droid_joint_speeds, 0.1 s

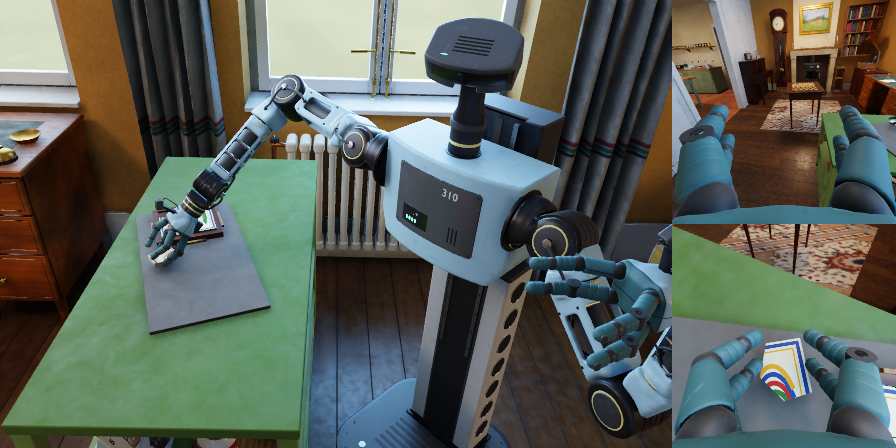R joints 24 103 -64 97 -123 7 -43, 451 -596 828, 69 -16 -71, -22 -98 0, 41, tips 19 -29 130, 19 28 130, -19 32 131, -19 -32 131. L joints 16 41 62 130 -80 92 -100, 361 372 1241, 85 -52 -7, -52 -85 -7, 112, tips 19 66 131, 19 -66 131, -19 -66 131, -19 66 131. Torso joints 649. Base. Camera 872 533 1644, -57 -62 -54, -75 67 2

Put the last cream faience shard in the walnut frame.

[-2.31, 0.88, 1.02, -0.32, 0.42, -1.16, 0.96, 0.63, 0.000, 0.000, 0.000, 0.000, 0.000, 0.000, 0.000, 0.000, 0.000, 0.000, 0.000, 0.000, 0.00, 0.00, -0.01, 0.00, -0.01, 0.00, -0.01, 0.00, 0.000, 0.000, 0.000, 0.000, 0.000, 0.000, 0.000, 0.000, 0.000, 0.000, 0.000, 0.000, 0.000, 0.000, 0.000, 0.00]
